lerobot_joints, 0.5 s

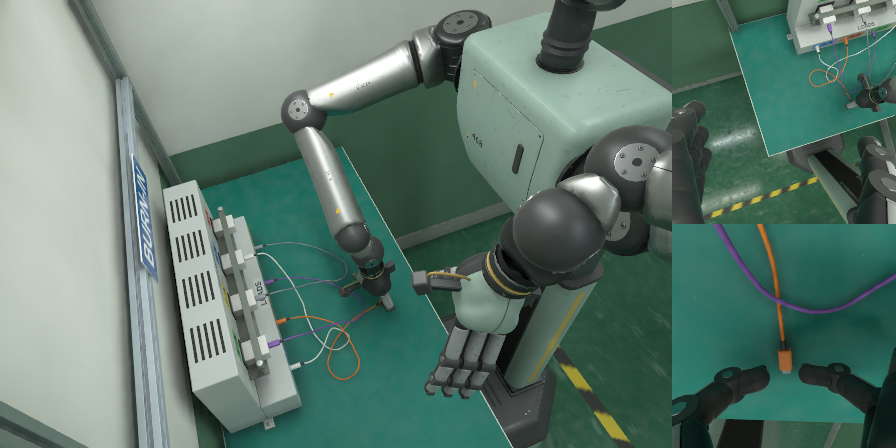R joints 76 16 -128 104 -54 -15 -104, 328 -91 30, -12 -2 -99, 15 -99 0, 22, tips 0 -21 129, 23 98 133, 0 19 131, -23 103 129. L joints 10 120 30 141 -65 36 -127, 379 270 546, 32 -18 -93, -36 -93 5, 126, tips 0 76 145, 23 -74 147, 0 -74 147, -23 -74 147. Torso joints 890. Base. Camera 555 506 1110, -15 -63 -76, -94 33 -10
{"right_j1.pos": 76.4, "right_j2.pos": 16.3, "right_j3.pos": -127.7, "right_j4.pos": 103.8, "right_j5.pos": -53.9, "right_j6.pos": -15.2, "right_j7.pos": -103.8, "right_grip.pos": 17, "right_thumb_x.pos": 0.0, "right_thumb_y.pos": -20.5, "right_thumb_z.pos": 129.1, "right_index_x.pos": 23.0, "right_index_y.pos": 97.9, "right_index_z.pos": 133.2, "right_middle_x.pos": 0.0, "right_middle_y.pos": 19.2, "right_middle_z.pos": 130.8, "right_ring_x.pos": -23.0, "right_ring_y.pos": 102.7, "right_ring_z.pos": 129.2, "left_j1.pos": 9.6, "left_j2.pos": 119.9, "left_j3.pos": 30.0, "left_j4.pos": 141.2, "left_j5.pos": -64.8, "left_j6.pos": 35.8, "left_j7.pos": -127.0, "left_grip.pos": 100, "left_thumb_x.pos": 0.0, "left_thumb_y.pos": 75.8, "left_thumb_z.pos": 144.9, "left_index_x.pos": 23.0, "left_index_y.pos": -74.1, "left_index_z.pos": 146.5, "left_middle_x.pos": 0.0, "left_middle_y.pos": -74.1, "left_middle_z.pos": 146.5, "left_ring_x.pos": -23.0, "left_ring_y.pos": -74.1, "left_ring_z.pos": 146.5, "t1.pos": 890.3, "forward.pos": 0.0, "left.pos": 0.0, "turn_left.pos": 0.0}

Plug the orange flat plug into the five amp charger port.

{"right_j1.pos": 72.0, "right_j2.pos": 16.4, "right_j3.pos": -127.6, "right_j4.pos": 99.5, "right_j5.pos": -52.1, "right_j6.pos": -17.7, "right_j7.pos": -108.5, "right_grip.pos": 10, "right_thumb_x.pos": 0.0, "right_thumb_y.pos": -15.5, "right_thumb_z.pos": 129.1, "right_index_x.pos": 23.0, "right_index_y.pos": 102.5, "right_index_z.pos": 128.6, "right_middle_x.pos": 0.0, "right_middle_y.pos": 14.2, "right_middle_z.pos": 130.8, "right_ring_x.pos": -23.0, "right_ring_y.pos": 102.7, "right_ring_z.pos": 129.4, "left_j1.pos": 9.7, "left_j2.pos": 120.0, "left_j3.pos": 30.1, "left_j4.pos": 141.0, "left_j5.pos": -64.9, "left_j6.pos": 36.0, "left_j7.pos": -127.1, "left_grip.pos": 100, "left_thumb_x.pos": 0.0, "left_thumb_y.pos": 75.8, "left_thumb_z.pos": 144.9, "left_index_x.pos": 23.0, "left_index_y.pos": -74.1, "left_index_z.pos": 146.5, "left_middle_x.pos": 0.0, "left_middle_y.pos": -74.1, "left_middle_z.pos": 146.5, "left_ring_x.pos": -23.0, "left_ring_y.pos": -74.1, "left_ring_z.pos": 146.5, "t1.pos": 888.8, "forward.pos": 0.0, "left.pos": 0.0, "turn_left.pos": 0.0}
